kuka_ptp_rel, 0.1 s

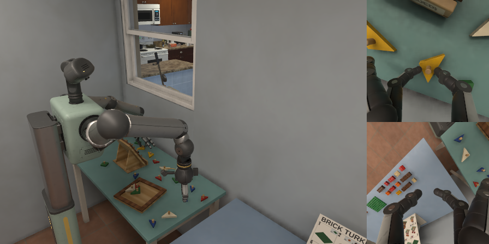R joints 24 124 -36 123 -66 21 50, 299 -542 345, 0 -1 -100, 50 87 -1, 24, tips 0 -21 145, 23 103 129, 0 20 147, -23 103 129. L joints 74 33 -119 33 -53 26 35, 621 460 32, 3 -7 -100, -39 92 -8, 24, tips 0 22 145, 23 -102 129, 0 -20 147, -23 -102 129. Torso joints 817. Base. Camera -247 -1267 1091, 54 73 -41, 80 -59 1

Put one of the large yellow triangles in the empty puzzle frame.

R: GRIP(24.2)
L: PTP_REL {A1 0.01, A2 0.03, A3 0.02, A4 0.05, A5 0.00, A6 -0.03, A7 0.00}
L: GRIP(20.8)
L: SET_thumb({thumb_x 0.0, thumb_y -3.1, thumb_z 0.0})
L: SET_middle({middle_x 0.0, middle_y 3.1, middle_z 0.0})
